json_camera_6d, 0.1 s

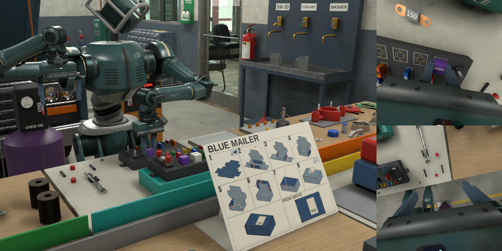R -431 -90 1352, 0 96 28, -84 16 -52, 110. L -147 97 1503, 1 96 28, -84 16 -52, 27. Base. Camera 1431, 0 -96 -29
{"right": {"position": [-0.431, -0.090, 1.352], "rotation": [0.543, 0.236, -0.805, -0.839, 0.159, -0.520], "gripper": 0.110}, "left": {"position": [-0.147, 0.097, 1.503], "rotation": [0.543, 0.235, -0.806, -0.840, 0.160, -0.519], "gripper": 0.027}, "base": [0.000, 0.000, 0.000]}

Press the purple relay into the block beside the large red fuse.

{"right": {"position": [-0.430, -0.090, 1.352], "rotation": [0.544, 0.237, -0.805, -0.839, 0.158, -0.520], "gripper": 0.110}, "left": {"position": [-0.147, 0.096, 1.503], "rotation": [0.544, 0.235, -0.806, -0.839, 0.164, -0.519], "gripper": 0.018}, "base": [0.000, 0.000, 0.000]}
